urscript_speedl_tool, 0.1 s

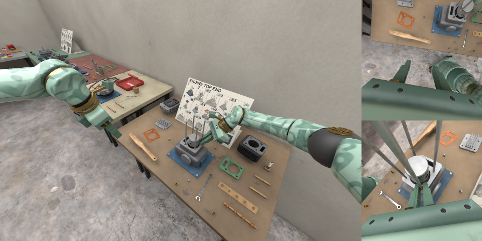R 107 515 430, -67 74 -4, -8 -2 100, 9. L -238 339 335, 18 96 19, 72 0 -70, 55. Base. Head 0 41. Camera 640, 0 66 75, 100 0 0

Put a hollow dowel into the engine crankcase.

speedl(in_tool([0.000, 0.001, -0.006, -0.02, -0.04, 0.04]), a=5) # right
rq_move(255) # right
speedl(in_tool([0.018, 0.060, 0.013, -0.12, 0.00, 0.19]), a=5) # left
rq_move(127) # left
set_base([0.000, 0.000, 0.00])
set_head([0.00, 0.00])
